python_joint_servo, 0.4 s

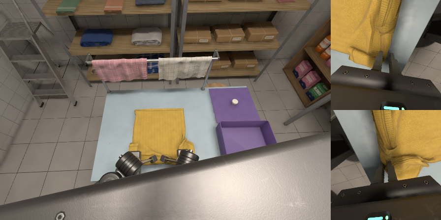R joints 4 26 -76 116 22 -91 -25, 239 -118 19, 17 -3 -98, 97 -16 17, 11. L joints -1 19 -60 112 9 -89 -47, 275 86 19, 18 -2 -98, -97 16 -18, 18. Torso joints 928. Base. Head -12 60. Camera 116 -14 787, 49 -10 -87, -21 -98 0
right.servo_j([0.077, 0.461, -1.327, 2.028, 0.388, -1.589, -0.444])
right.gripper.move(0.011)
left.servo_j([-0.024, 0.327, -1.040, 1.955, 0.155, -1.552, -0.819])
left.gripper.move(0.018)
torso.move(0.928)
base.move(0.000, 0.000, 0.000)
head.move(-0.209, 1.047)

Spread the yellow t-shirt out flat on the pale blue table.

right.servo_j([0.104, 0.471, -1.385, 2.045, 0.377, -1.601, -0.381])
right.gripper.move(0.035)
left.servo_j([-0.016, 0.348, -1.077, 1.981, 0.158, -1.562, -0.783])
left.gripper.move(0.035)
head.move(-0.212, 1.046)
